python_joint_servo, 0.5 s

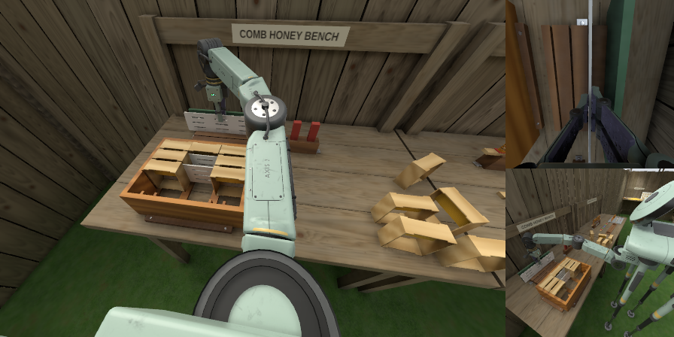R joints 1 103 -91 42 -80 99 -48, 863 243 110, -1 1 -100, 100 0 -1, 2. Torso joints 612. Base. Head 8 49. Camera 234 11 519, 65 9 -75, 14 -99 0
arm.servo_j([0.011, 1.800, -1.581, 0.727, -1.400, 1.735, -0.844])
arm.gripper.move(0.002)
torso.move(0.612)
base.move(0.000, 0.000, 0.000)
head.move(0.142, 0.850)

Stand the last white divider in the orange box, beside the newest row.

arm.servo_j([0.045, 1.956, -1.508, 0.796, -1.328, 1.875, -0.773])
arm.gripper.move(0.000)
